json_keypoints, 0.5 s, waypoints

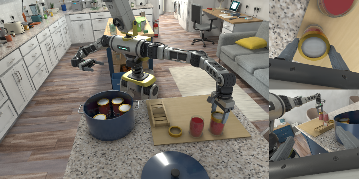R 297 -92 1130, -16 99 0, 99 16 1, 104. L 231 727 1029, 0 0 -100, -58 -81 0, 72. Base. Camera 1036 888 1664, -64 -56 -53, -63 78 -7
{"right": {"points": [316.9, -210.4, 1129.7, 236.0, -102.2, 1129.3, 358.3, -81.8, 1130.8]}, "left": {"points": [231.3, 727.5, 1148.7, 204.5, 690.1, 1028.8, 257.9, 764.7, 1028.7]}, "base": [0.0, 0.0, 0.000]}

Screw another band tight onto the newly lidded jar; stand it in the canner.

{"right": {"points": [318.4, -208.6, 1129.6, 237.3, -100.6, 1129.5, 359.5, -80.0, 1129.8]}, "left": {"points": [233.2, 728.9, 1144.7, 192.4, 735.1, 1024.9, 273.1, 722.2, 1024.6]}, "base": [0.0, 0.1, 0.000]}
